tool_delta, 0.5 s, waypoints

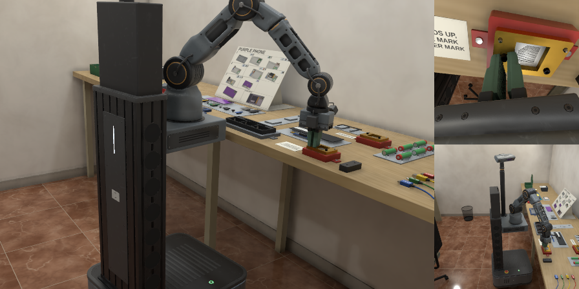R 329 378 1306, 0 100 0, 83 0 -55, 7. Base. Camera 422, 1 29 96, 100 -4 0

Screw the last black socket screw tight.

R505487499500499617493 B500500500
